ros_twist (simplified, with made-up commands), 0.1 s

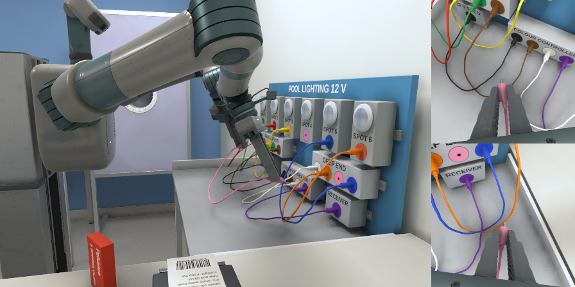R 568 -285 166, 38 -29 -88, -50 -86 6, 14. L 572 28 193, 42 24 -87, 57 -82 5, 14. Base. Camera 259 -982 388, 21 96 -18, 98 -21 0

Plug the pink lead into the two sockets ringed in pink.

right_twist: {linear: {x: 0.131, y: 0.010, z: 0.011}, angular: {x: 0.05, y: -0.06, z: 0.62}}
right_gripper: {position: 0.000}
left_twist: {linear: {x: 0.133, y: -0.111, z: 0.079}, angular: {x: -0.04, y: -0.05, z: -0.63}}
left_gripper: {position: 0.000}
cmd_vel: {linear: {x: 0.000, y: 0.000}, angular: {z: 0.00}}
